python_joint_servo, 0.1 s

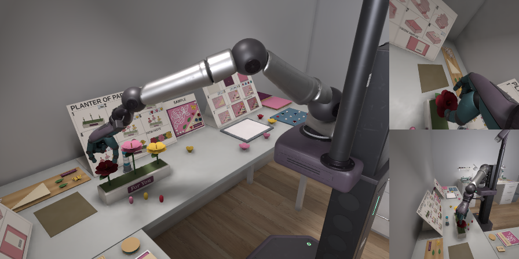R joints -65 59 -23 54 20 31 -1, 491 607 164, 4 1 -100, 68 73 4, 33, tips 14 14 124, 15 80 125, 6 44 74, -10 40 66, -21 39 59. Torso joints 654. Base. Camera -281 906 645, 67 -60 -44, -68 -74 -2
arm.servo_j([-1.141, 1.034, -0.398, 0.945, 0.346, 0.536, -0.014])
arm.gripper.move(0.033)
arm.move_thumb(0.014, 0.014, 0.124)
arm.move_index(0.015, 0.080, 0.125)
arm.move_middle(0.006, 0.044, 0.074)
arm.move_ring(-0.010, 0.040, 0.066)
arm.move_little(-0.021, 0.039, 0.059)
torso.move(0.654)
base.move(0.000, 0.000, 0.000)

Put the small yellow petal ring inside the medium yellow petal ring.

arm.servo_j([-1.155, 0.939, -0.429, 0.969, 0.321, 0.613, 0.008])
arm.move_middle(0.006, 0.044, 0.073)
arm.move_ring(-0.010, 0.040, 0.065)
arm.move_little(-0.022, 0.039, 0.059)
